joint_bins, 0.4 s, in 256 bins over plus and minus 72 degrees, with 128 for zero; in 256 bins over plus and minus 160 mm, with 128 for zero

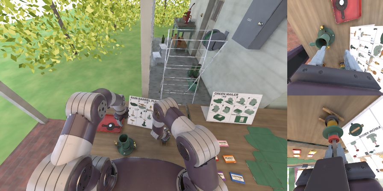R joints -29 38 49 96 -107 36 5, 394 -145 148, 39 -42 -82, 74 67 0, 16. L joints -1 -8 68 81 0 39 -113, 392 184 300, 0 0 -100, 91 -41 0, 60. Torso joints 822. Base. Camera 23 8 959, 69 6 -72, 9 -100 0

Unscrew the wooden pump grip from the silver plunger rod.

135 117 146 130 81 136 136 1 128 128 128 128 128 128 128 162 128 128 128 128
